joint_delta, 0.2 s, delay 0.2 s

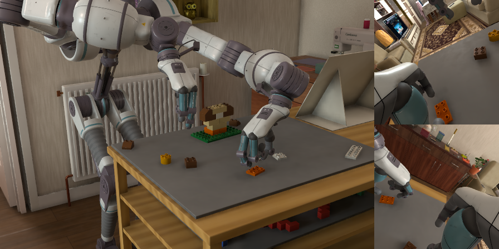R joints 147 44 -117 106 66 -70 87, 812 -193 161, -1 0 -100, 95 -32 -1, 23, tips 21 28 153, 22 88 155, 9 54 93. L joints 109 6 -61 38 90 -73 -57, 965 -57 39, 0 0 -100, -17 99 0, 31, tips 24 -23 135, 24 -93 137, 9 -55 93. Torso joints 343. Base. Camera 1788 -888 546, -77 55 -32, 59 81 -2

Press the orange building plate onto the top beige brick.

R483510501472488513483501t500500500i500500500m500500500 L500500500499501500500499t500500499i501500500m500500500 B500500500
